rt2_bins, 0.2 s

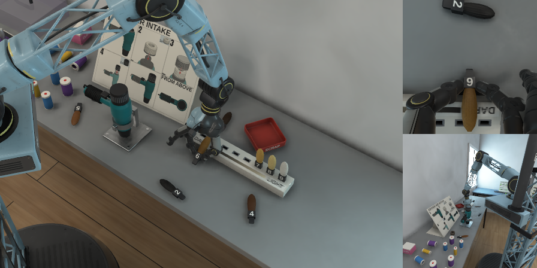R 639 71 34, -21 -12 -97, -63 78 4, 20, tips 0 -23 175, 30 100 174, 0 20 178, -30 100 174. Base. Camera 343 -1031 1456, 17 63 -76, 97 -25 1

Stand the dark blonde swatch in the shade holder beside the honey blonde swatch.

0 131 131 128 105 157 127 248 128 128 128 128 128 128 128 128 128 128 128 128 128 128 128
